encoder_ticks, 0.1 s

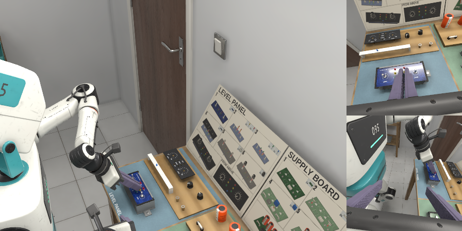R joints 31 49 6 139 -60 95 -18, 264 -127 179, -4 79 -61, 100 5 0, 128. L joints 97 30 -93 136 -121 100 109, 425 102 68, 62 6 -79, 9 -100 -1, 4. Torso joints 253. Camera 242 -866 1056, 26 77 -58, 94 -33 -2
2406,2603,2111,3625,1367,3133,1847,128,3153,2391,988,3594,668,3182,3284,4,253

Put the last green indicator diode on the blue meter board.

2406,2603,2111,3625,1367,3133,1847,128,3144,2394,980,3598,652,3177,3290,6,253
